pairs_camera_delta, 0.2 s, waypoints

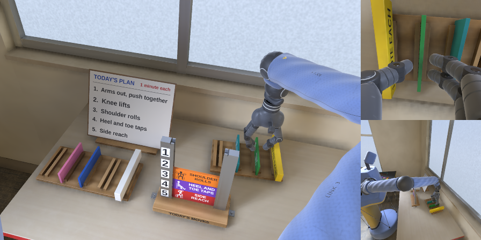R 302 94 1148, -4 76 64, -99 -12 8, 27, tips 0 -26 177, 15 24 178, -15 24 178. Camera 900, 5 -76 -65

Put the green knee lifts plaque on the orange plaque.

position x=-1 y=+15 z=+25 rotation rx=+0.2 ry=+0.0 rz=-0.1 grip=-10 thumb thumb_x=+0 thumb_y=+5 thumb_z=+0 index index_x=+0 index_y=-6 index_z=+0 middle middle_x=+0 middle_y=-6 middle_z=+0
